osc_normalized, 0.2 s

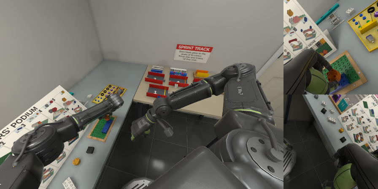R 300 -153 891, 0 0 -100, 17 99 0, 27, tips 15 18 124, 15 76 125, 7 44 74, -10 40 66, -21 39 59. L 540 -39 855, -1 1 -100, -69 -72 0, 13, tips 14 -29 124, 15 -69 125, 6 -45 62, -10 -43 56, -22 -42 51. Base. Camera 94 -45 1438, 62 -36 -70, -50 -87 0

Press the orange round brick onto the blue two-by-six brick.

[-0.003, -0.004, 0.001, -0.005, 0.000, 0.004, 0.43, 0.000, 0.000, 0.000, 0.000, 0.000, 0.000, 0.000, 0.000, 0.000, 0.000, 0.000, 0.000, 0.000, 0.000, 0.000, 0.001, 0.000, -0.008, 0.000, 0.000, 0.000, 1.00, 0.000, 0.000, 0.000, 0.000, 0.000, 0.000, 0.000, 0.000, 0.000, 0.000, 0.000, 0.000, 0.000, 0.000, 0.000, 0.000, 0.000, 0.000]
